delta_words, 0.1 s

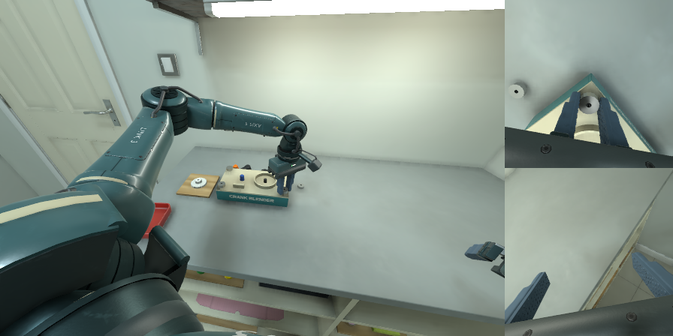R 421 287 114, 57 70 43, 59 1 -81, 110. L 106 370 430, 1 100 0, -87 0 -49, 25. Base. Head 39 34. Camera 441, 0 56 83, 100 0 0

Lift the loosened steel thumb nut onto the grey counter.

R right 0 L right 0 ccw 29 close 25 B500500500 E499500
